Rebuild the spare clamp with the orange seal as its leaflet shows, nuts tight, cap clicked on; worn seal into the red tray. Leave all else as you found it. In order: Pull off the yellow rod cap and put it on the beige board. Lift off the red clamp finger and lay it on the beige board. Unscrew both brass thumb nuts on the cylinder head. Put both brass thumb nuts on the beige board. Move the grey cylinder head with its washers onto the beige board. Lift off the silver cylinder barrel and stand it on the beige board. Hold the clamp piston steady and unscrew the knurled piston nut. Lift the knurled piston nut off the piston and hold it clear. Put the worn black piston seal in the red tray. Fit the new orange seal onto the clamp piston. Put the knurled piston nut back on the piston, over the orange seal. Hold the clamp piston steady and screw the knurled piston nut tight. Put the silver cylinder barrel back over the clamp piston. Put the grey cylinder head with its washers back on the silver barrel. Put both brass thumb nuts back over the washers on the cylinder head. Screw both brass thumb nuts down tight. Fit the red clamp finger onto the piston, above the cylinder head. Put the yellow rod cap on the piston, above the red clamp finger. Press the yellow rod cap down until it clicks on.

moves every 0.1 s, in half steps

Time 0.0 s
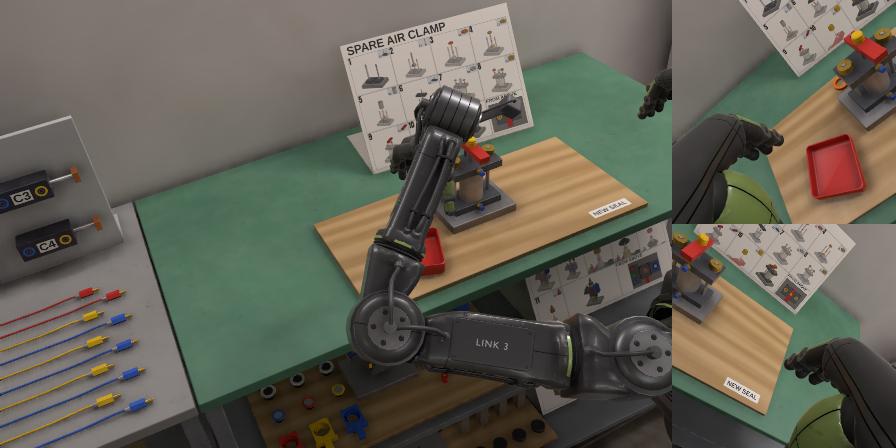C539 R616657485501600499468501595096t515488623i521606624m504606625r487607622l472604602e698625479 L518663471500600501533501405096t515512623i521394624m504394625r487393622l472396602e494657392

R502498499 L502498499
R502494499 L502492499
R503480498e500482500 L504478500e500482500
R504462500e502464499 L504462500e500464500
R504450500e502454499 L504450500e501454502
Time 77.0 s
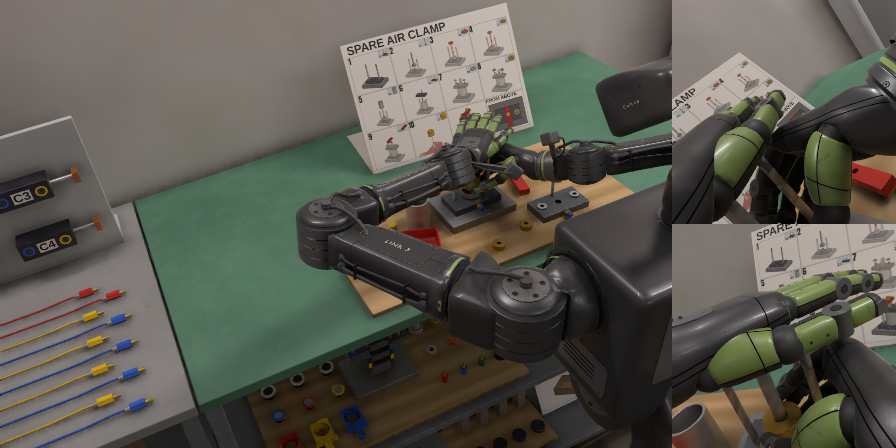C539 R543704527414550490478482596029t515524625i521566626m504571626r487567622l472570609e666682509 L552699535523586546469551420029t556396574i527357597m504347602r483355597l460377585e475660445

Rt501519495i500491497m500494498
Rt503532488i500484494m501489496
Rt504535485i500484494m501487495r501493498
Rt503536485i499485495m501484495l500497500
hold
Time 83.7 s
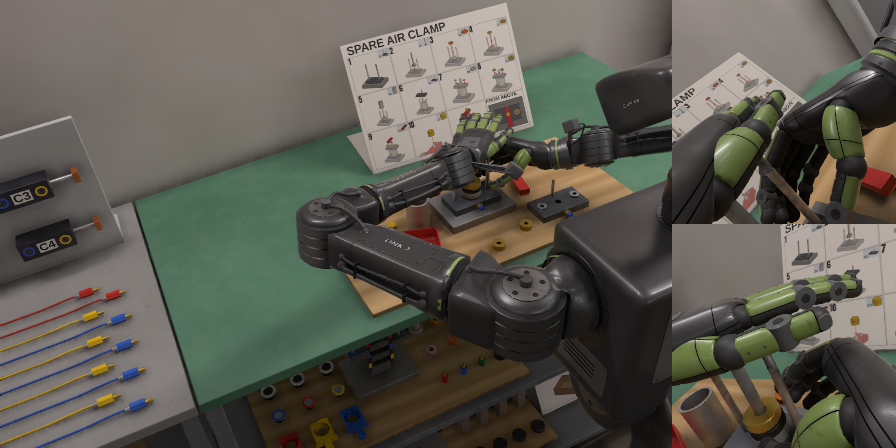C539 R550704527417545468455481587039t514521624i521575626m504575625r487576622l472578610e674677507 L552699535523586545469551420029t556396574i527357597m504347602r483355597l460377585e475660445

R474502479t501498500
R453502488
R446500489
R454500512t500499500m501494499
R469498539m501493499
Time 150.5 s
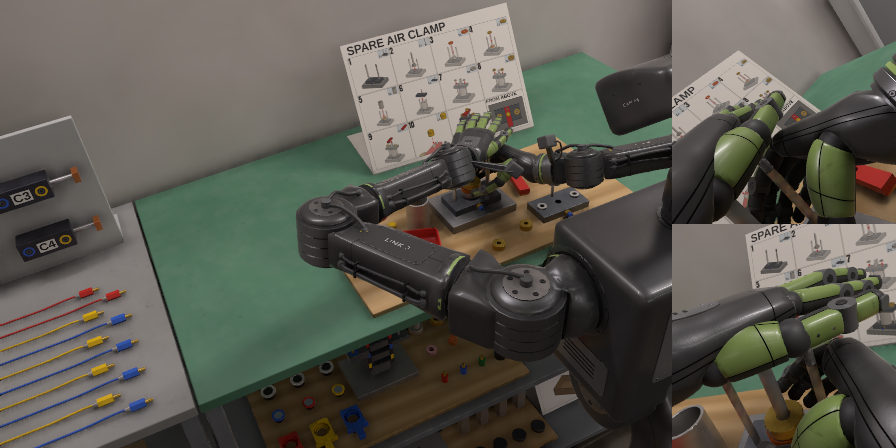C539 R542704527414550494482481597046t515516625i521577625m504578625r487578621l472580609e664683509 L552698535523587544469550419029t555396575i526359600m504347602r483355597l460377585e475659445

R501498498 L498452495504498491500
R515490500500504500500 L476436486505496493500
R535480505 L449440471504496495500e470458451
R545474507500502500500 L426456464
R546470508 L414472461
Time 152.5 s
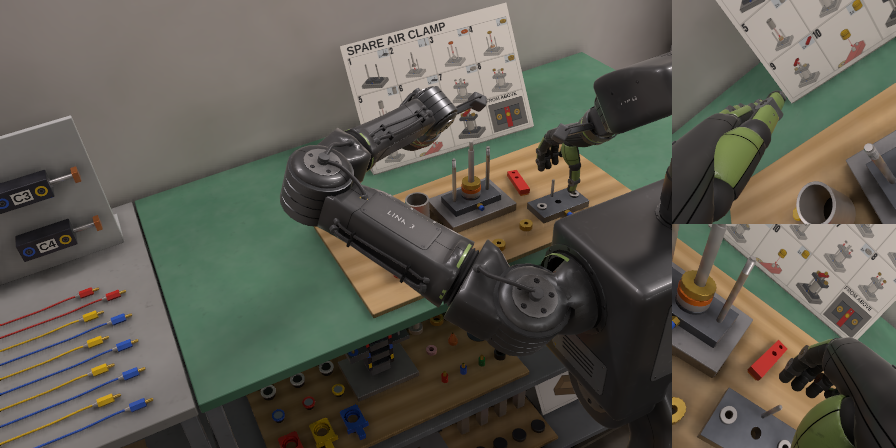C539 R584702520497600499460500592070t515504625i521589625m504589625r487589621l473591609e672644508 L515689519502600500541500409029t555396575i526358599m504347602r483355597l460377585e475632437

R506500496
hold
hold
hold
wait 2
R500496494
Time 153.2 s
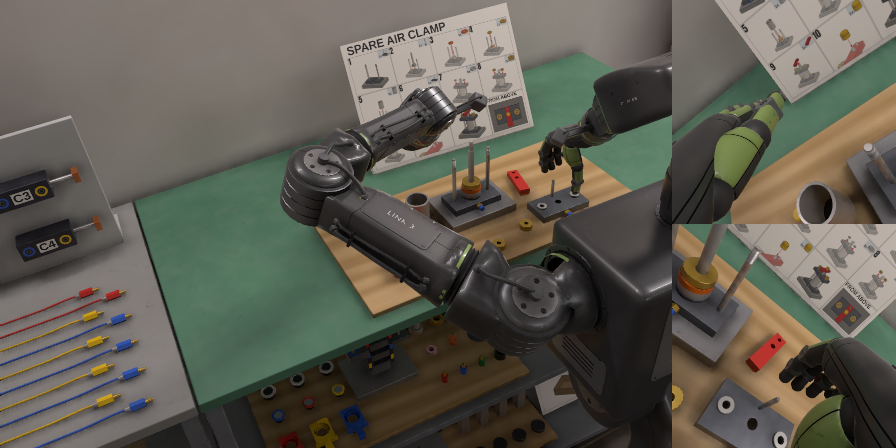C539 R585702520500600499460501591070t515504625i521589625m504589625r487589621l473591609e671643509 L515689519502600501540500409029t555396575i526358599m504347602r483355597l460377585e475632437

hold
hold
hold
Lt502501500i500502501
Lt518516510i498509509m500505506r500502502
Lt522544528i497520517m500519516r501510510l502502503
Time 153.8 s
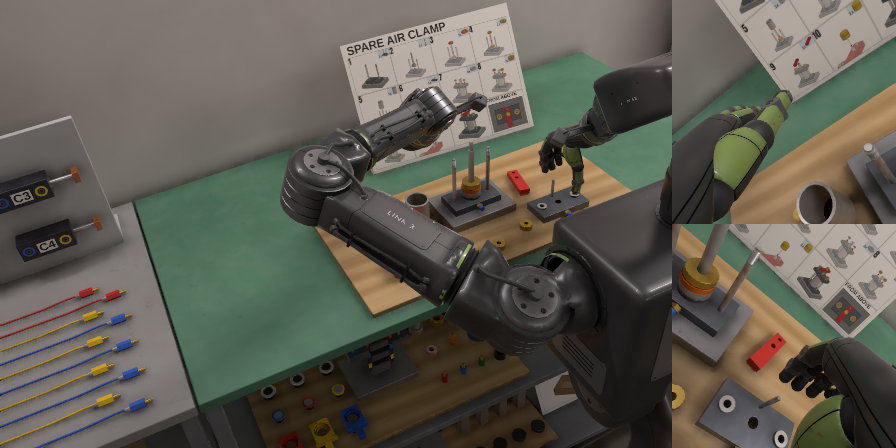C539 R585702519500600499459501591070t515504625i521589625m504589625r487589621l473591609e671643509 L515689519502600501540500409032t566405579i525366607m504350605r483356599l460377585e475632437

Lt503573543i496527518m499532520r503523518l505506508
Lt461589541i497525514m499535517r504529519l508513513
Lt445573522m500528508r503520511l509513512
Lt452545505i499505502r502516507
Lt476520497r501509503l503506504
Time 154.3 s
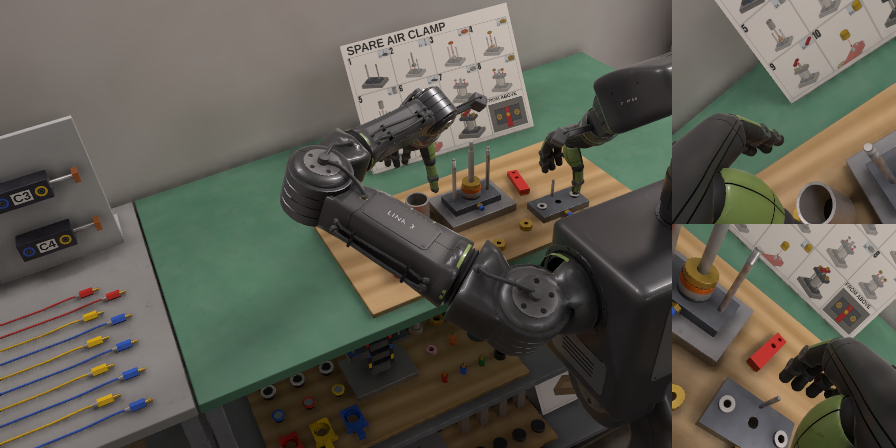C539 R585702519500600499459501591070t515504625i521589625m504589625r487589621l473591609e671643509 L515689519502600501540500409096t521508625i521394624m504393625r487390621l470392600e475632437

Lt490507498m500501500
R494502498 L501508498t497488500i500510501m500511500r500512500l502510506
R484510502502502501500 L501526496t498486501i500512501m500512500r500513500l502509505
R481520503 L504538495t499487500i500513500m500512500r500512500
R488528502 L501536496t500491500i500511500m500512500r500512500l500509504e503510510
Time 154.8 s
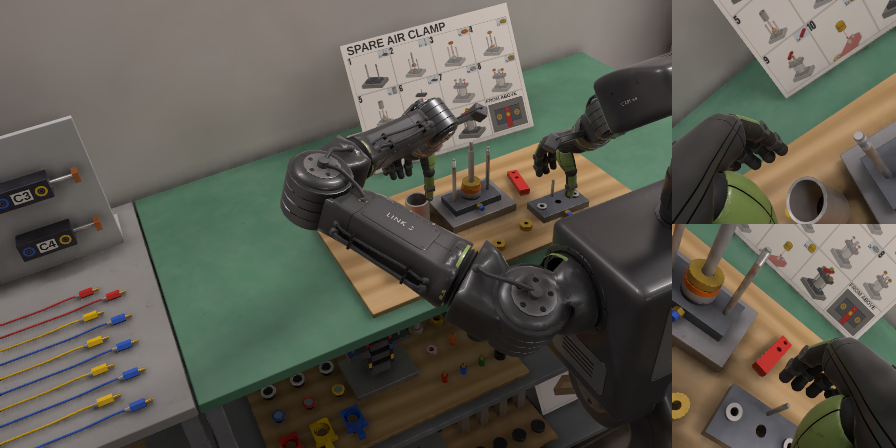C539 R582705520500600500460500592070t515504625i521589625m504589625r487589621l473591609e668644510 L516695519502600500540500409074t515496624i521409625m504407625r487407621l472404607e475634438

R496532499 L501532496499500502500t500492500i500504500m500503500r500507500l500507503
R501532498 L503530497t500496500i500503500m500503500r500503500l500502501
R501532496 L503532497t500492500i500504500m500502500r500502500l500503501
R501530498e492514503 L501530498t501480498i500512500m500507500
R501530498e497510503 L499522497t500493500i500508500m500509500r500510500l500509501
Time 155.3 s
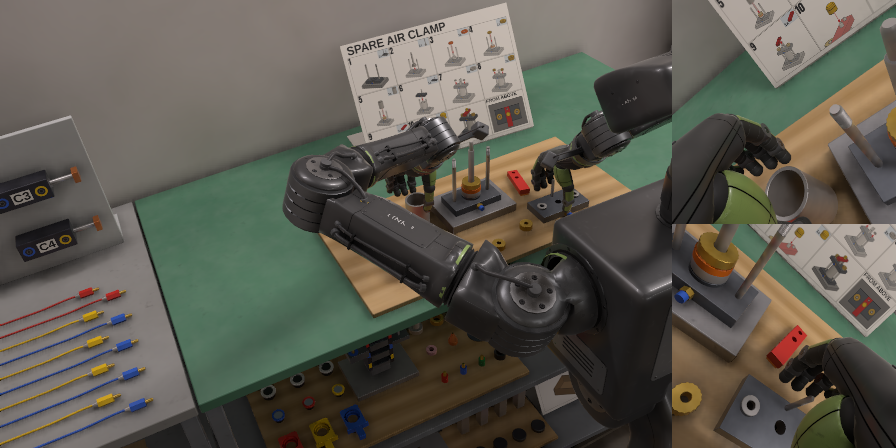C539 R582714520500600500460500592070t515504625i521589625m504589625r487589621l473591609e666649512 L516704519501600500541500409047t516480624i521420625m504415625r487414621l472412609e475637440

R501532498 Lt500491500i500512500m500512500r500512500l500511500
R501526498 Lt499506501i500499500m500512500r500512500l500510499
L501498498i500498500m500512500r500512500l500509499
Lt500489498i500506499m500501499r500504500l500505500
Rt500504500i500495500m500495500r500495500l500496501 Lt502471492i500516497m500501498
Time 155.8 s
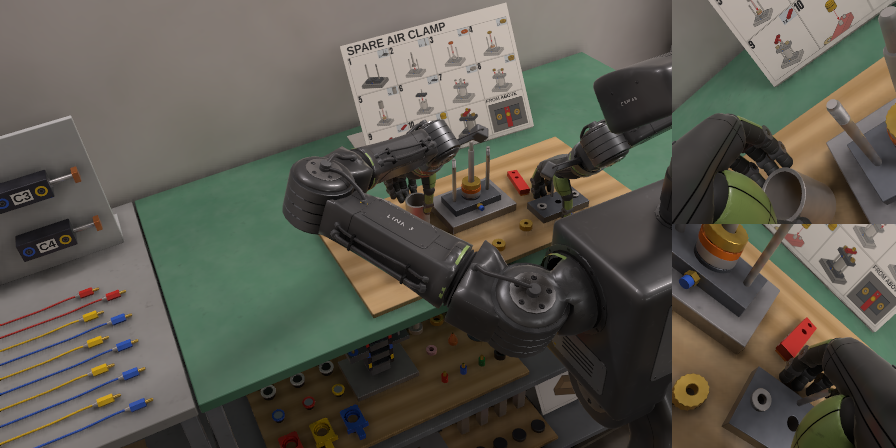C539 R582719520500600500460500592070t515504625i521589625m504589625r487589621l473591609e666652512 L516705519501600500541500409042t515481625i521425625m504424626r487430621l472427609e475638440

Rt500511500i500488500m500488500r500487500l500488501 Lt504459486i499521495m500504497
Rt500511500i500488500m500488500 Lt503465488m500510497
Rt500511500i500488500m500488500r500488500 Li499523495m500514497r500501500l500501500
Rt500504500i500498500m500500499r501500500l499499499
Rt501520497i500493499m500498499r501498500
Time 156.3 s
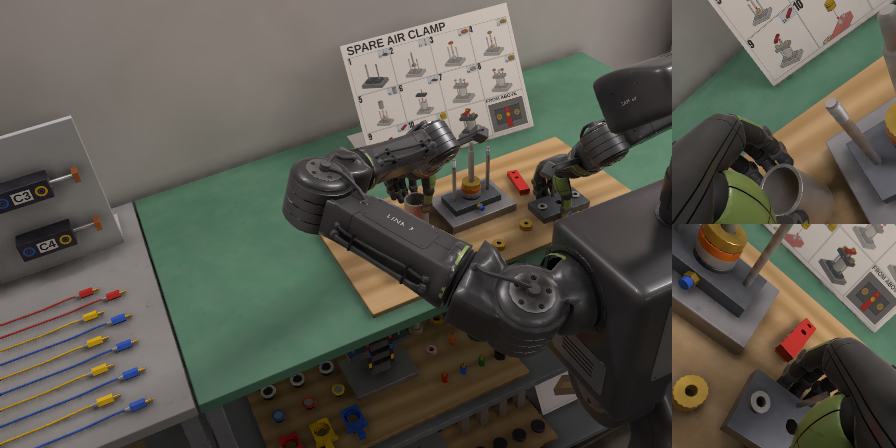C539 R582719520500600500460500592054t515510625i521579626m504580625r487579622l472578609e666651512 L516705519501600500541500409039t515477624i522424625m503422626r487429621l472427609e475638440

Rt502535492i500486497m500494498r501497499
Rt503538491i500482497m500491498
Rt502539490i499478496m500487498r500495499l500499500
Rl500496500
Rm501487497
Rm501488497
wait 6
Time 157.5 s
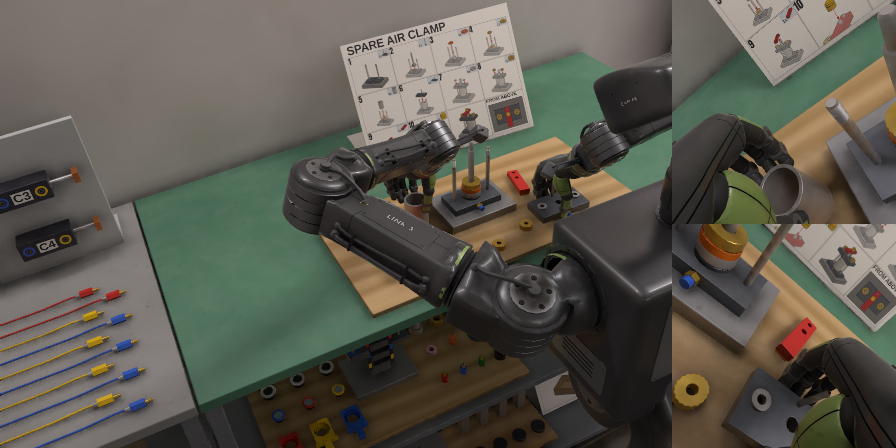C539 R582719520500600500460500592052t516513625i520580625m504579626r487579621l472574609e666652512 L516705519501600500541500409039t515478624i522424626m503422626r487430622l472428609e475638440

L501478498
L501454498t505467488
R503498499 L500426500e504468489
L502408501e508458486
L512400503e516454493
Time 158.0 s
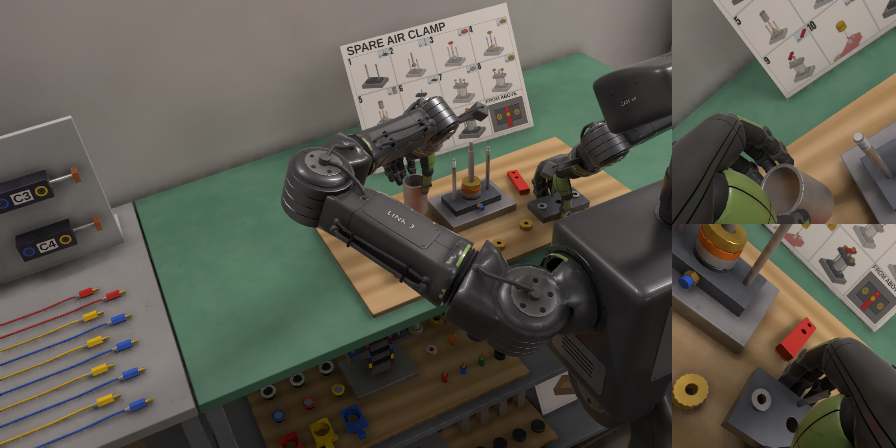C539 R582719520500600500460500592052t516513625i520580625m504579625r487579621l472574609e666652512 L516691519501600500541500409039t517477624i522424626m503423626r487430621l472428609e476632438

R501498498 L526402506500500500500e523456503
Rt501539489 L540408514e534458516
L553414517e544460524
L565424522t502468489i498522494m502513496e552462532
L572432525e559466537
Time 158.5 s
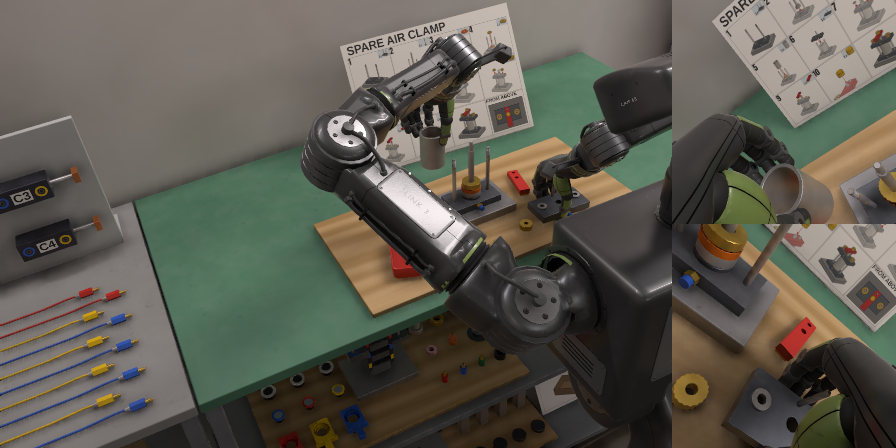C539 R582719520500600500460500592052t516513625i520580625m504580626r487579621l472574609e666652512 L528667523501600500541500409039t517477624i522425626m503422626r487430621l472428609e486621442

L576438526501500498500e564470539
L574448526e563476536
L553494517e542494530
L531542508
Rt500538489i500478496 L510566502t501467488
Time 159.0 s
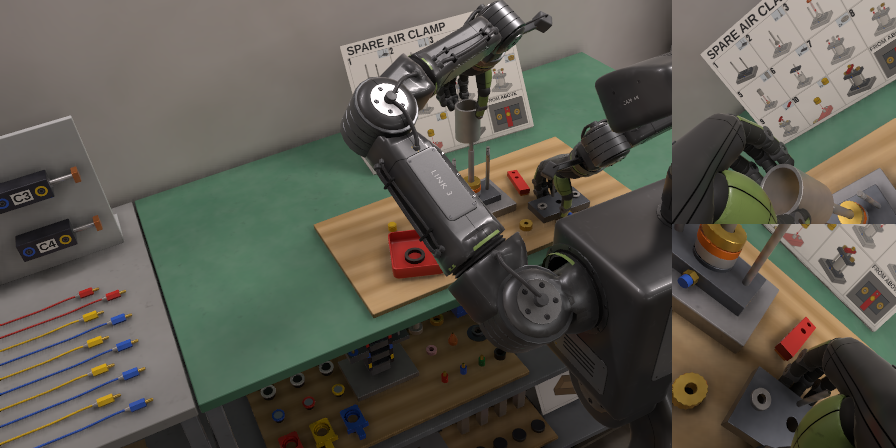C539 R582719520500600500460500592052t516513625i520580625m504580625r487579621l472574609e666651512 L544663529502600500541499409039t517477624i522425625m504423625r487430621l472428609e499617451

L501568498
L499566497
L499566497e494524510
L499558497r501505499e496520509
L501546496e498518510
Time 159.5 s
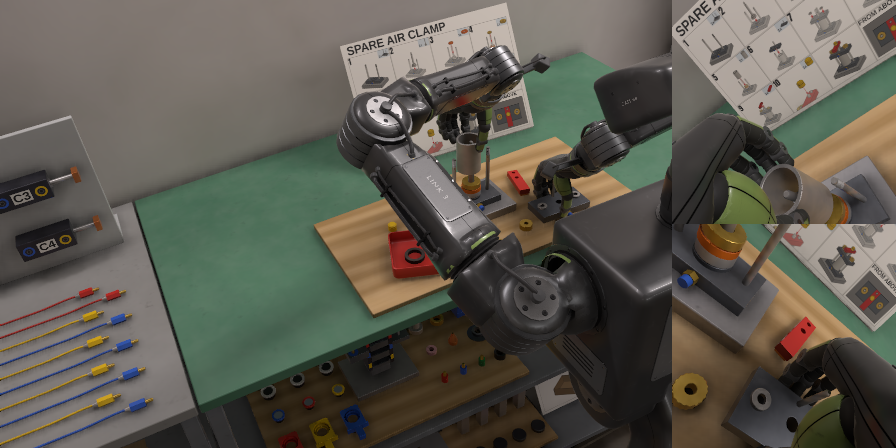C539 R582719520500600500460500592052t516513624i521580625m504580625r487579621l472574609e666652512 L544681529502600500541499409039t516477624i522425625m504422625r487430621l472428609e497624454

L501524496
hold
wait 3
Rt499538490
L496496499
hold
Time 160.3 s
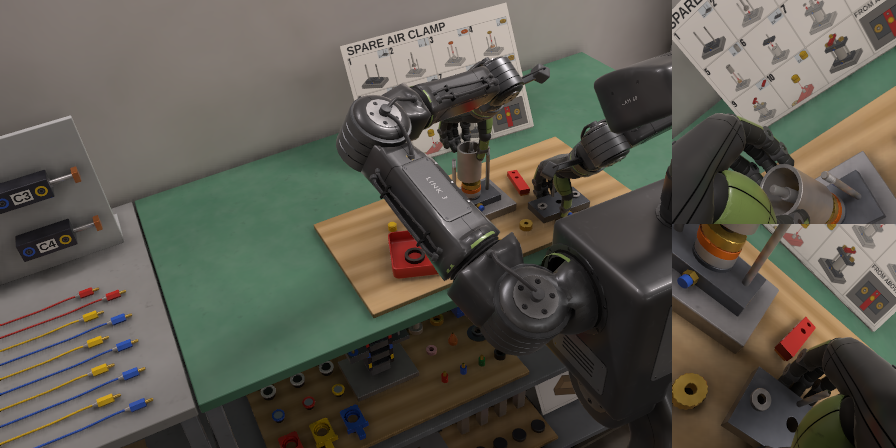C539 R582719520500600500460500592052t515513624i521580625m504580625r487579621l472574609e666651512 L544684529502600500541499409039t516477624i522425625m504422625r488431621l472428609e496625455

hold
hold
L505508493503502499500
L508516490
L505520493503502499500
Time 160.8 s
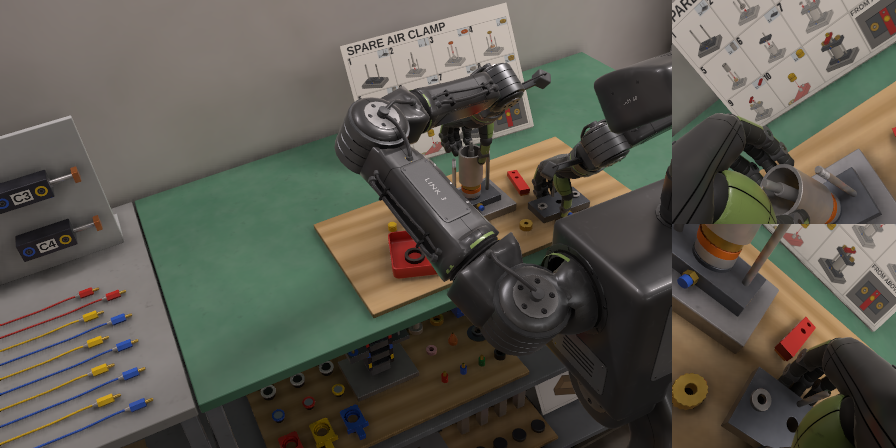C539 R582719520500600500461500592052t515513624i521580625m504580625r487579621l472574609e666651512 L545687529503600501540500408039t516477624i522425625m504422625r488431621l472428609e496626455

L501518496
L499518497
L501518498
L501520498
L499518497
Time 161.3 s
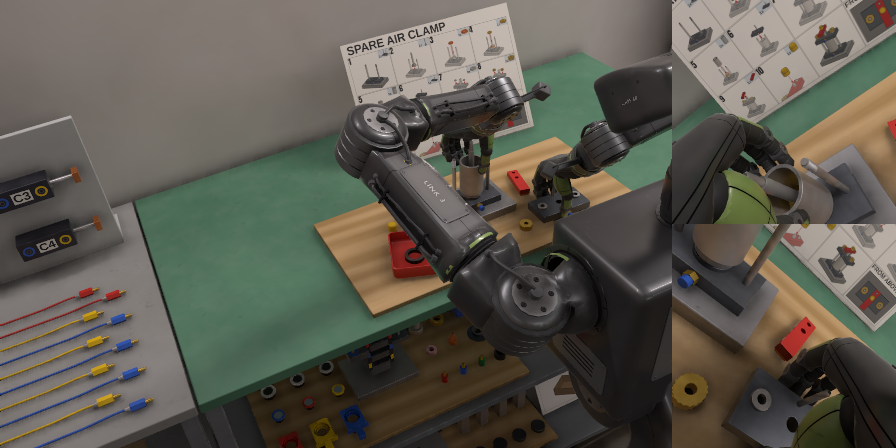C539 R582719520500600500460500592052t515513624i521580625m504580625r487579621l472574609e666651512 L545693529503600502539501408039t516477624i522425625m504422625r488431621l472428609e495629456

L499516497
L499516497t501475493i498517496m501510497r500502500
L501510496t500491498i499506499m501503499r500501500
Lt500501500i500499500m500499500r500499500l500499500
L499498497t500503500i500497500m500497500r500496500l500496500
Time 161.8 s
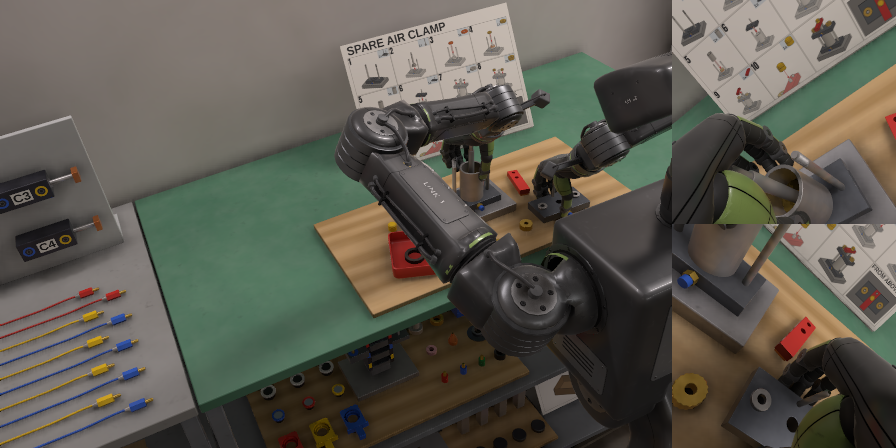C539 R582719520500600500460500592052t515513624i521580625m504580625r487579621l472574609e666651512 L545696529503600502539501408042t516480624i522423625m504421625r487430622l472427609e495631457

Lt500504500i500495500m500495500r500494500l500494500
Lt500515500i500488500m500488500r500484500l501488500
Lt500512500i500490500m500492500
Lt500508500i499496500m500499500r500491500
Lt500501500i499501500l500497500
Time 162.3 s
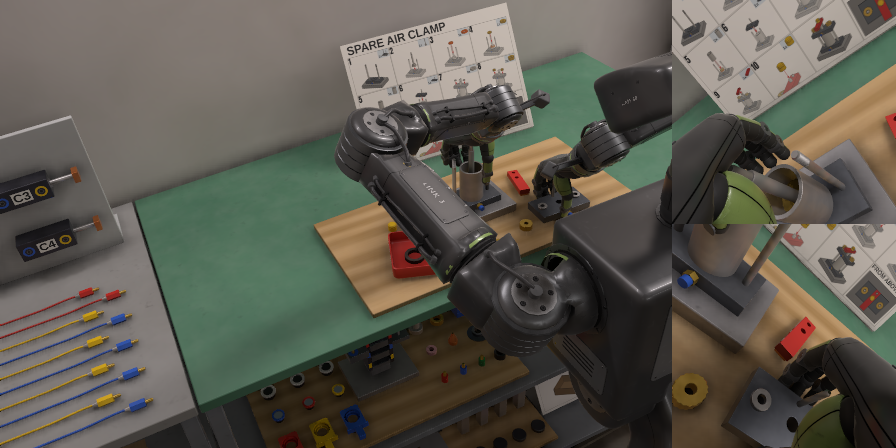C539 R582719520500600500460500592052t515513624i521580625m504580625r487579621l472574609e666651512 L545696529503600502539501408065t515493624i521413626m504413625r487414622l473414609e495631457

R499490497 L499478497e504486495
R499480497 L499450497i500501500e504474489
R499462497 L490430494500504496500e486476477
R499444497 L472426489503508488500e462484461
R492424499 L441450480504514474500e422512436
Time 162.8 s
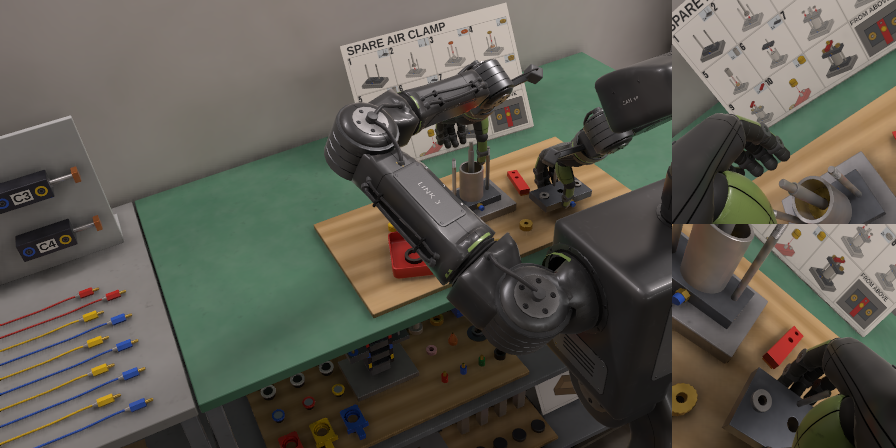C539 R582710520500600500460500592052t514513624i521580625m504580626r487580622l472574609e667648511 L542682528509600503535500406063t515492624i521414626m504414625r487414622l473412609e492626452

R483410504 L410488472505524461500e389552412
R470404511 L392512467508530454500
R456410517 L391518467509530452500
R450418523 L394518468507528451500
R443428529e445462504 L397518471508528454500
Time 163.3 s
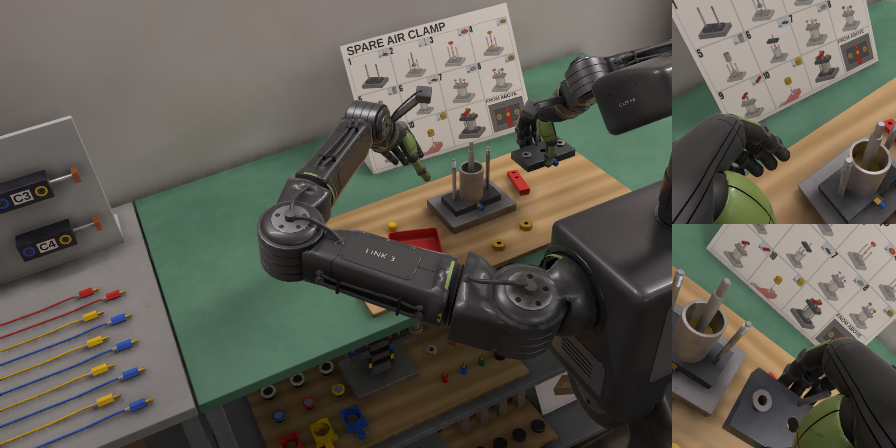C539 R571687525500600500460500592052t514513624i521580625m504580626r487580622l472574609e660637511 L515684520551586501508496400063t515492624i521414626m504414625r487414622l473413609e465646426

R437434533500498500500e438466503 L413514476509524461500
R435440534e435472502 L435510480508520471500
R446450528 L462506487503512482500
R459460520
R478474511 L503496497501502498500
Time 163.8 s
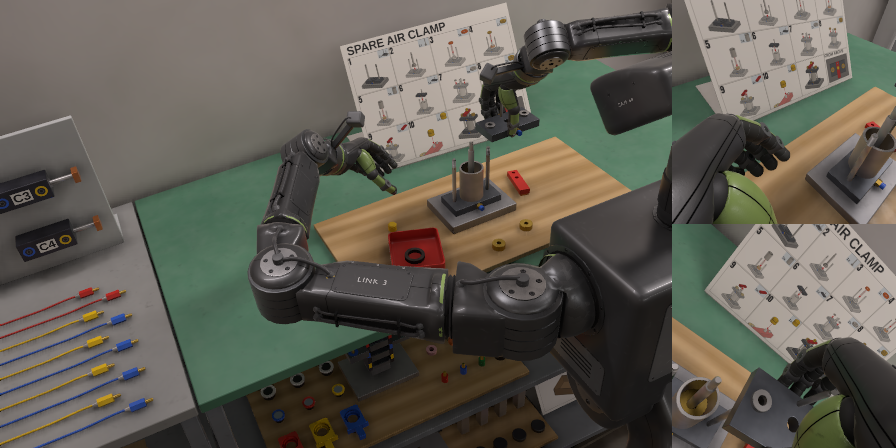C539 R556675533501600500459501591052t514513624i521580625m504580626r487580622l472574609e645630511 L502686516566575498496500400063t515492624i521414626m504414625r487414622l473413609e461658418

hold
hold
R503496499
hold
Rt502538490i500479496
L504498500
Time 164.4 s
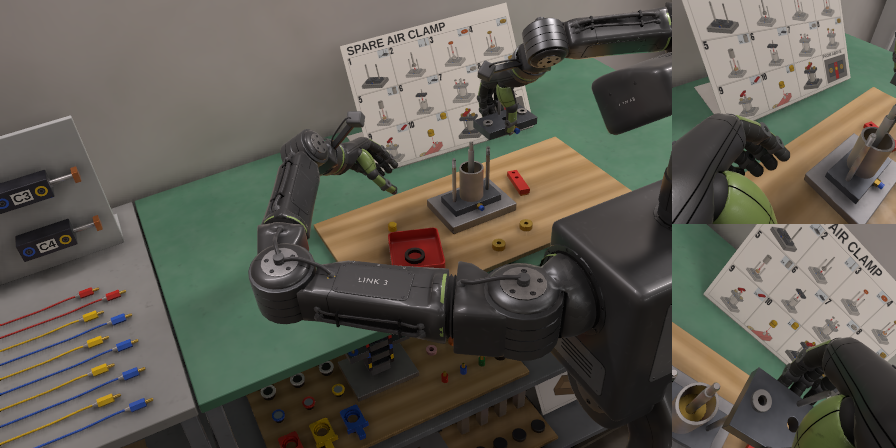C539 R556675533500600500459500591052t514513624i521580625m504580626r487580622l472574609e644629511 L503686516566575498496501400063t515492624i521414626m504414625r487414622l473413609e461658418

R505498498 L506498500
L507498499
R504496500
hold
hold
R480498490
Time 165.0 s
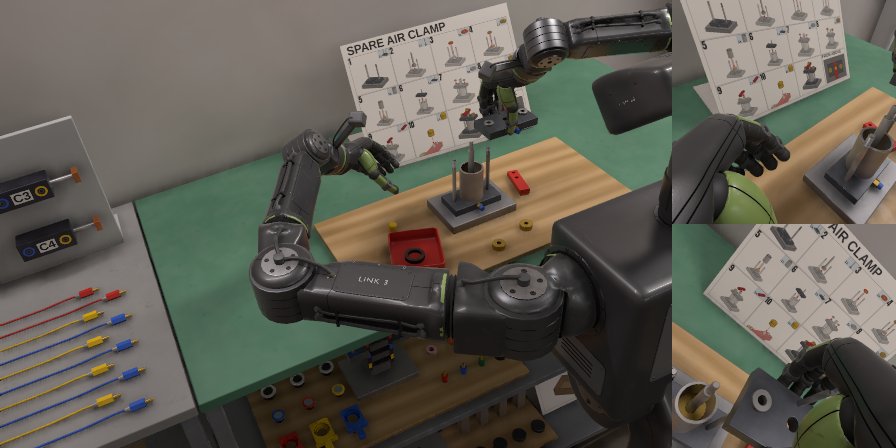C539 R556675533500600500459500591052t514513624i521580626m504580626r487580622l472574609e644630511 L503686516566575498496501400063t515492624i521414626m504414625r487414622l473413609e461658418

R457498483t503538490 L503498499
R444500478
R441498476503500499500
R444498478e439492490
R457498483e452494491
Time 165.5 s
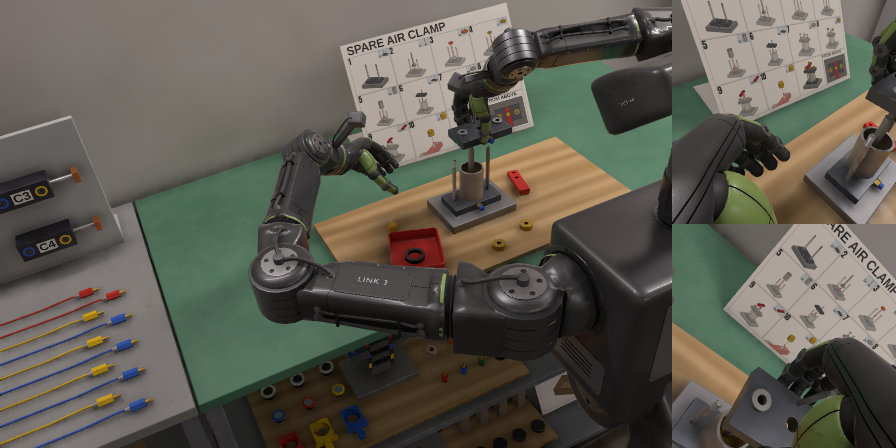C539 R541676528501600501459500591052t515513624i521580626m504580626r487580622l472574609e629628510 L503686517566575498496501400063t515492624i521414626m504414625r487414622l473413609e461658418

R478500489e472498495
R495504496
R503508499
R504510500
R503512499
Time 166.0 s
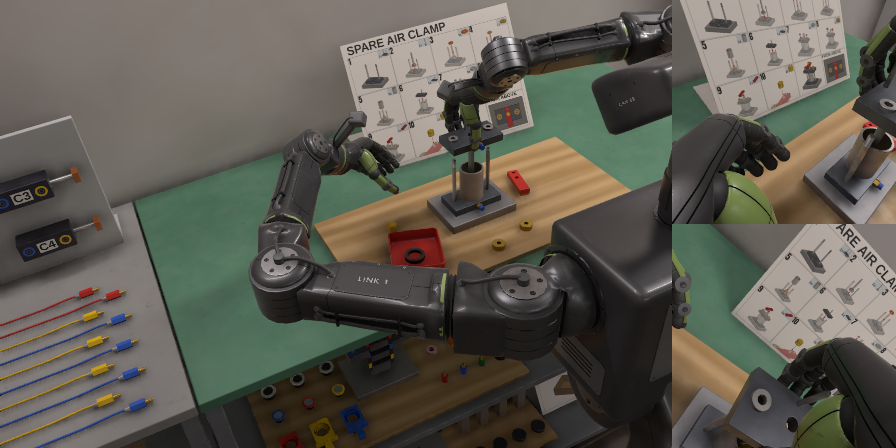C539 R538678527501600501459500591052t515513624i521580626m504580626r487580622l472574609e626629510 L503686517566575498496501400063t515492624i521414626m504414625r487414622l473413609e462658418

R503512499
R503512497
R503510497
R503506499
hold
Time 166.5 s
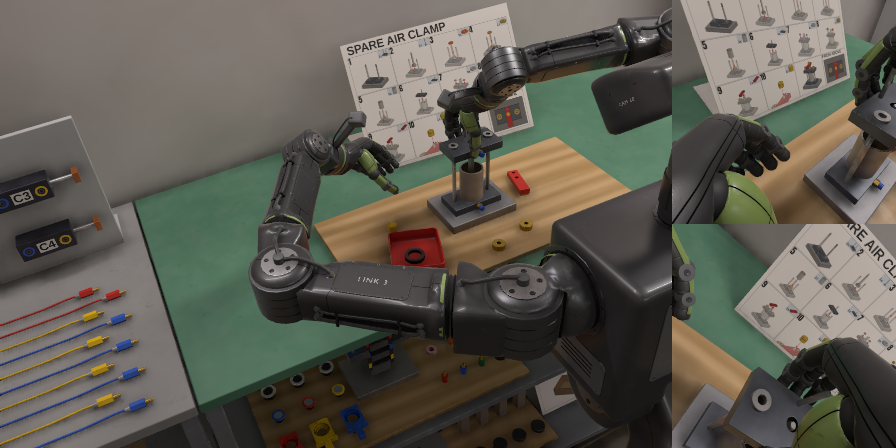C539 R538682527501600501459500591052t515513624i521580626m504580626r487580622l472574609e626631510 L503686517566575498496501400063t515492624i521414626m504414625r487414622l473413609e461658418

hold
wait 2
R505496498501498498500
R506498496
R503502497t503538490r500495499
R503506499
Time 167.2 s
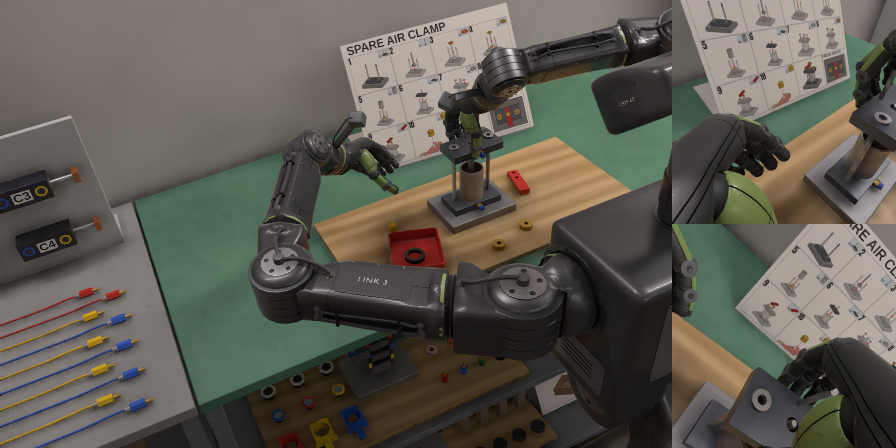C539 R538682526502600501459500591052t515513624i521580626m504580626r487580621l472574609e626631511 L503686517566575498496501400063t515492624i521414626m504414625r487414622l473413609e461658418

R503506499
R503506497
R503506497
R503504499
R503504499
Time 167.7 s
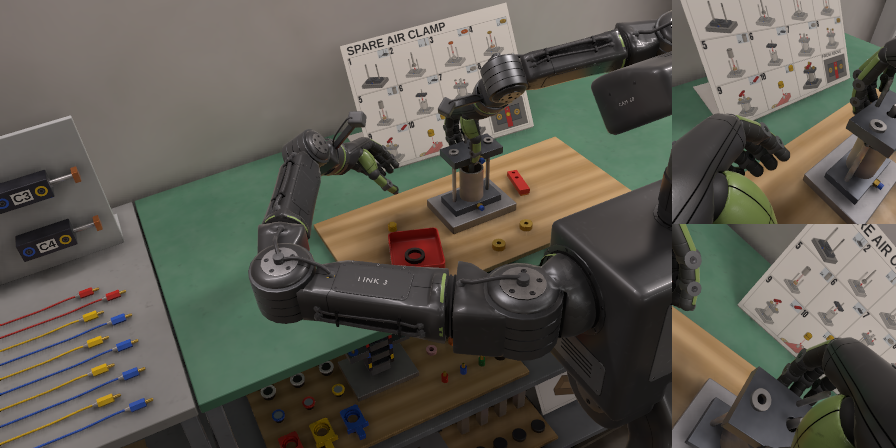C539 R538685526502600501459500591052t516513625i521580626m504580626r487579621l472574609e626632511 L503686517566575498496501400063t515492624i521414626m504414625r487414622l473413609e461658418

R503504499
R503506499
R503504499
hold
hold
